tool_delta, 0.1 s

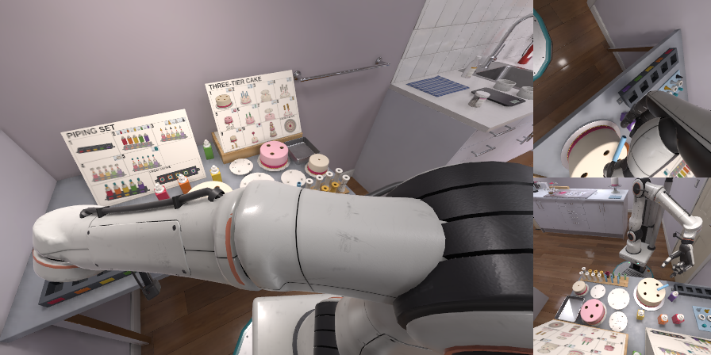R -244 498 291, 37 56 74, -75 66 -13, 51, tips 21 17 178, 22 118 180, 8 63 119, -14 57 94, -30 56 85. Base. Camera 1459, 0 72 70, 100 0 0

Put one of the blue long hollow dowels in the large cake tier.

R500500500500500500574t500468497i508526498m500581559r500500499l501500500 B500500500
